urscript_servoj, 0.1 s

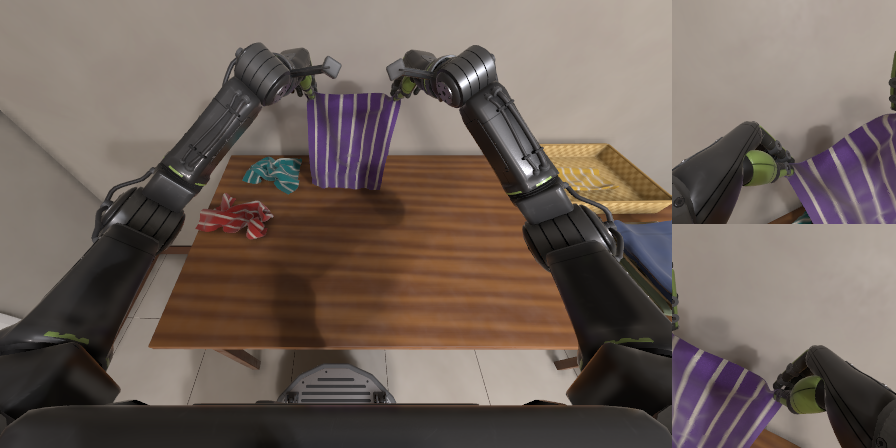R joints 66 28 -41 89 27 -63 41, 692 -145 1094, 52 19 -83, 85 0 53, 0, tips 16 41 125, 23 51 126, 3 48 126, -13 47 121, -27 49 109. L joints 70 18 -47 86 19 -67 49, 692 58 1098, 52 -19 -83, -85 0 -53, 0, tips 15 -42 126, 22 -53 126, 4 -48 126, -12 -47 122, -28 -49 109. Torso joints 393. Base. Head 0 52. Camera 100 -1 1355, 61 0 -79, 0 -100 0
servoj([1.1440, 0.4833, -0.7132, 1.5534, 0.4723, -1.0971, 0.7219]) # right
rq_move(255) # right
set_thumb([0.016, 0.041, 0.125]) # right
set_index([0.023, 0.051, 0.126]) # right
set_middle([0.003, 0.048, 0.126]) # right
set_ring([-0.013, 0.047, 0.121]) # right
set_little([-0.027, 0.049, 0.109]) # right
servoj([1.2142, 0.3084, -0.8252, 1.4950, 0.3350, -1.1633, 0.8624]) # left
rq_move(255) # left
set_thumb([0.015, -0.042, 0.126]) # left
set_index([0.022, -0.053, 0.126]) # left
set_middle([0.004, -0.048, 0.126]) # left
set_ring([-0.012, -0.047, 0.122]) # left
set_little([-0.028, -0.049, 0.109]) # left
set_torso([0.393])
set_base([0.000, 0.000, 0.0000])
set_head([0.0000, 0.9060])

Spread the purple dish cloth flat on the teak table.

servoj([1.0855, 0.5203, -0.7162, 1.6442, 0.4492, -1.1123, 0.7402]) # right
set_thumb([0.017, 0.061, 0.117]) # right
set_index([0.020, 0.040, 0.121]) # right
set_middle([0.004, 0.042, 0.123]) # right
servoj([1.1601, 0.3371, -0.8391, 1.5917, 0.2936, -1.1977, 0.8886]) # left
rq_move(254) # left
set_thumb([0.017, -0.065, 0.117]) # left
set_index([0.020, -0.038, 0.121]) # left
set_middle([0.005, -0.042, 0.123]) # left
set_head([0.0019, 0.9049])
